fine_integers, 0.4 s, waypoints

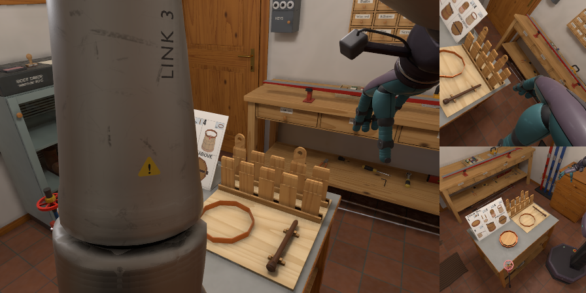R 401 -294 446, 0 0 -100, 100 0 0, 96, tips 15 -12 123, 21 106 124, 4 106 125, -13 107 122, -28 104 102. Base. Camera -69 -84 669, 88 10 -46, 10 -99 -3
40099,-29438,44619,-22208,-22206,-16,9600,1493,-1202,12307,2111,10563,12425,394,10632,12533,-1255,10667,12163,-2815,10435,10223,0,0,0

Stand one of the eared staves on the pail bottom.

40178,-29357,44612,-22199,-22204,10,9600,1492,-1200,12307,2112,10562,12425,393,10631,12533,-1256,10666,12164,-2816,10434,10224,4980,11452,-1455
